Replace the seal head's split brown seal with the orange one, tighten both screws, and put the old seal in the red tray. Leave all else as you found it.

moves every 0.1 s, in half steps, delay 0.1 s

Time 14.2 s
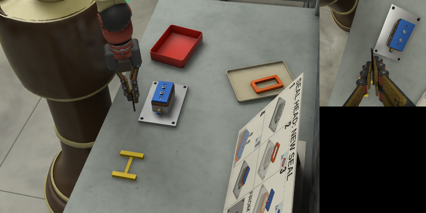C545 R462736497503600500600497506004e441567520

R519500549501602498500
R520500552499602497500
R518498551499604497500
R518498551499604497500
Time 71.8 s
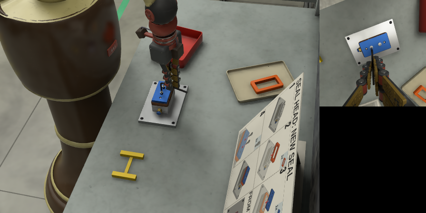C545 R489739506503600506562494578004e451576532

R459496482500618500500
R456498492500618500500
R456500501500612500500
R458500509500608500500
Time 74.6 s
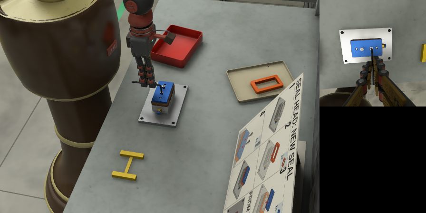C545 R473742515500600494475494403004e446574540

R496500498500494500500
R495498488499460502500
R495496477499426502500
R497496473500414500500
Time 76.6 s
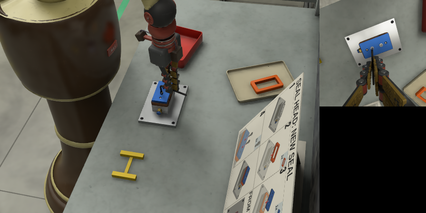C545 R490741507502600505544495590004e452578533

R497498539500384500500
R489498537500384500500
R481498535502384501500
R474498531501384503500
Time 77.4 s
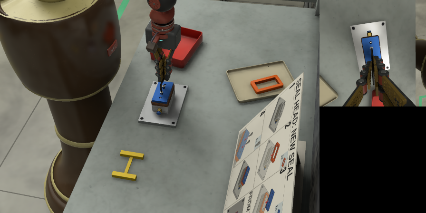C545 R484742521495600500403495524004e452576542

R480490496501446503500
R510478499501542503500
R530478500501602503500
R537486495500616500500
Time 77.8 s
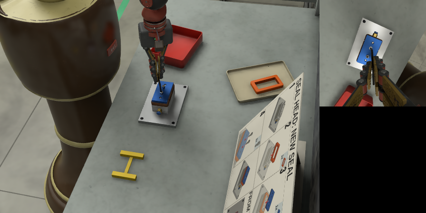C545 R480740521495600499401495491004e450574543

R533496486501618498500
R528498479503618499500
R523498471503618499500
R518496467501618498500
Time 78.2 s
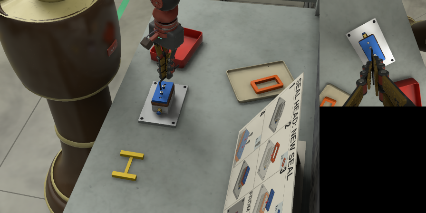C545 R488739518495600504431494572004e453575541

R511496463499618497500
R500496463501618498500
R491496463500618500500
R484496462500618500500
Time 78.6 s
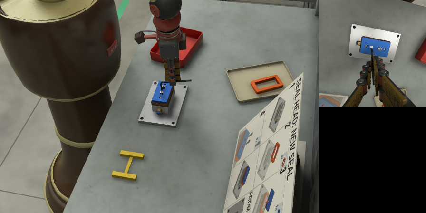C545 R491739511501600507513493599004e452576535

R477498467500616500500
R468500471500616500500
R462498477500618500500
R459498487501618498500
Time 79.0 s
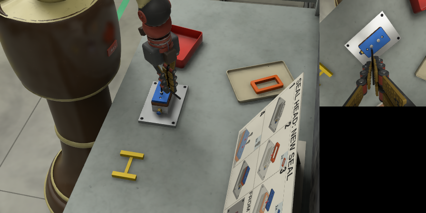C545 R486739503505600504585493552004e449575531

R455498498500614500500
R457500508502610501500
R463500514502606501500
R467500518500598500500
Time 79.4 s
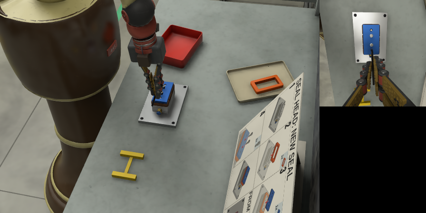C545 R478739502507600499595493468004e446572529

R471498523500592500500
R476500530502588501500
R483500532502586501500
R487498532500586500500
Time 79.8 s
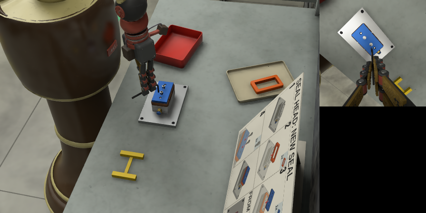C545 R472739505505600495558493419004e448569530

R491496536501588498500
R497496539501592498500
R502498530500574500500
R501498514500538500500
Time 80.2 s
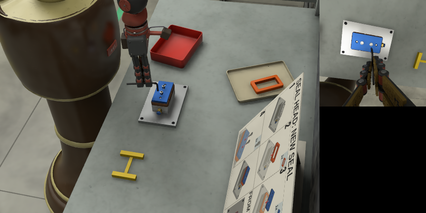C545 R470739513501600494497494400004e444571540

hold
hold
hold
R504498500500502500500
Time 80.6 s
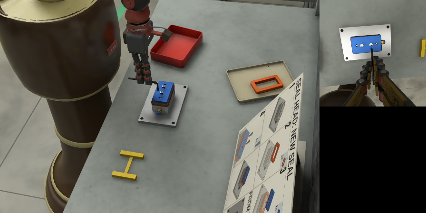C545 R470739515499600494471494404004e443572542

R512500500
R511502497502502501500
R505502498
R503502499501502498500
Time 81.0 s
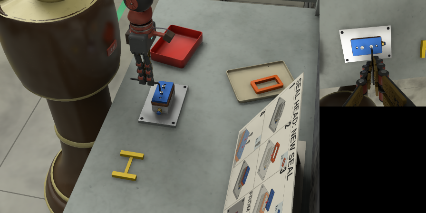C545 R472740515498600494470494405004e445573541

R500502500
R496504498498496499500
R496504498498492499500
hold
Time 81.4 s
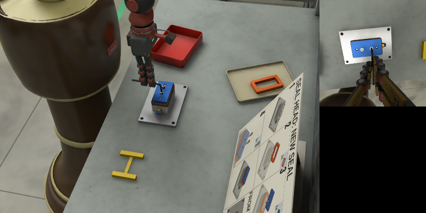C545 R473741515499600494471494405004e445573540

hold
R495498488499460502500e497504494
R493496476499420502500
R497496473500410500500
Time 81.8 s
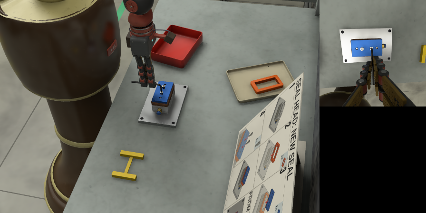C545 R473742514500600494476494403004e445574540

R501496473499416502500
R505496475499420502500e512500474
R508496477499422502500e506506481
R511496481497422501500e501508489
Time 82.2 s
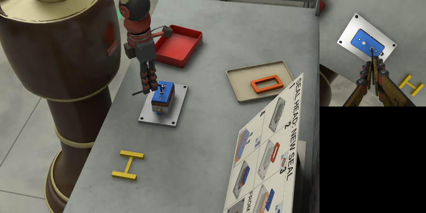C545 R473741508504600496547495412004e447572532

R514496483496422498500
R518496485498416499500
R524496486497406501500
R528496490497398501500
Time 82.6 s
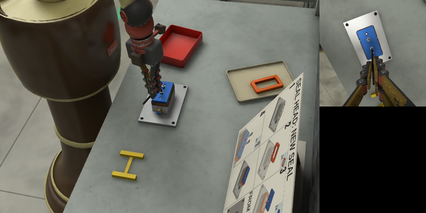C545 R477741504506600499589494454004e446574531

R533496498496392498500
R534496505497388496500
R532496513499386497500
R530496521498386499500
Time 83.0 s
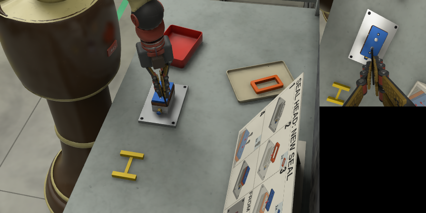C545 R484741503505600503594494533004e448577531

R524496527498386499500
R517496532501388498500
R509496537501388498500
R501496539500388500500
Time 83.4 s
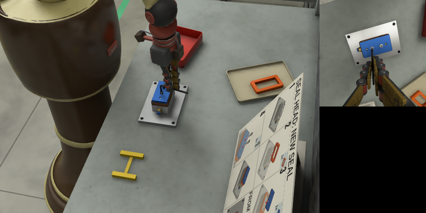C545 R490741508502600506536494593004e451579535

R495498538500388500500
R487498536502386501500
R479498534502386501500
R473498529502388501500
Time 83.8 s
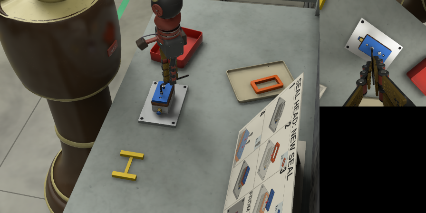C545 R490741516497600505453494588004e452578540

R468498521500388500500
R472496514500414500500e493500512
R484496505501460503500
R495498502501490503500
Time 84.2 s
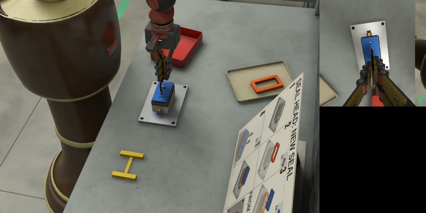C545 R484741521495600501404495529004e450577544

hold
hold
R496486500500496500500
R493476496500490500500
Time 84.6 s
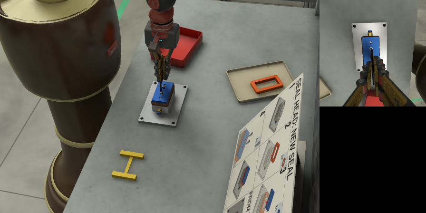C545 R484741521494600501403494525004e450577544

R489472474
R484474446
R481482419501502498500
R476492402499502497500
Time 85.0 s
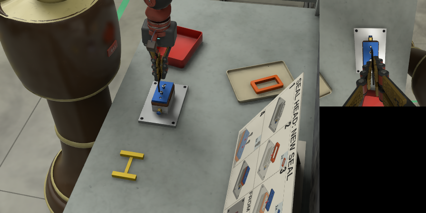C545 R482736515494600501402494520004e446574542

R474500394
R474504397496504498500
R475514400
R475522400496502498500
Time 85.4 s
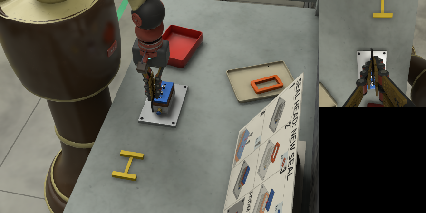C545 R477737493497600502403496522004e443576530

R476532402496502498500
R478538408496502498500
R478544411496502498500
R478546411496502498500
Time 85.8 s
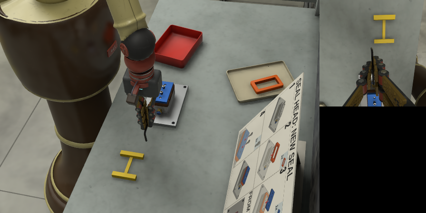C545 R472744472498600502403498524004e442585516

R478546420496502498500
R478542436495502497500
R478530465
R476518494
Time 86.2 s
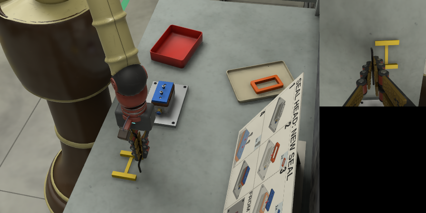C545 R468754454500600501403500525004e440596503

R476510510
R475504512
R469506515
R465506513
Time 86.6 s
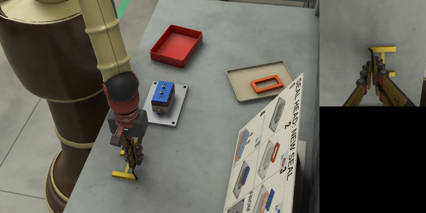C545 R463758453501600499403501525004e438598502

R465508513
R466508511
R474512511
R482514508
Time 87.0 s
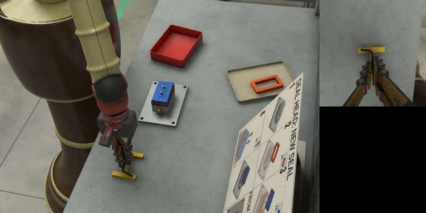C545 R455760456501600500403501525004e435598501

R489518508
R495516504502500501514
R498508504502500501509
hold
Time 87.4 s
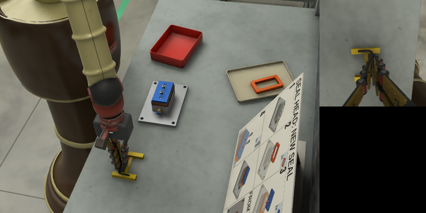C545 R453764457500600500403500525005e434600500

hold
hold
R499498502
R499498502
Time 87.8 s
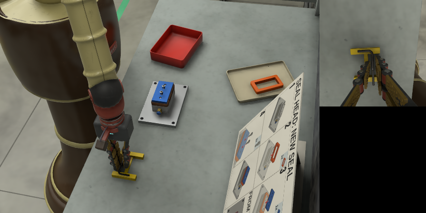C545 R453764457500600500403500525015e434601500

hold
hold
R500470504500500500540
R501438510500500500540
R509416521500500500540
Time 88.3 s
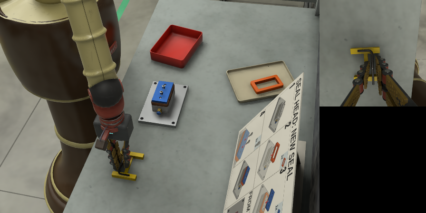C545 R453762457500600501403500525015e434599501

R517414539500500500540
R530434562500500500540
R540462581502500501540
R546486591502500501538
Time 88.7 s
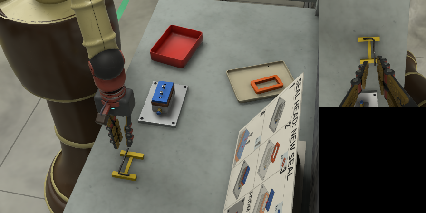C545 R456747462500600500403501525021e434585512

R547496594
R546498596
R546496596
R545498597
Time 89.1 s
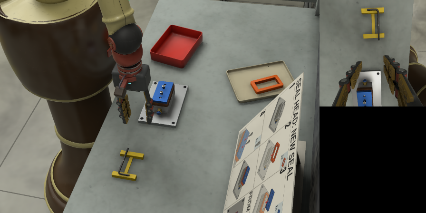C545 R467744484499600500403499526059e440581522

R546498596
R547498594
R542496589
R532498570
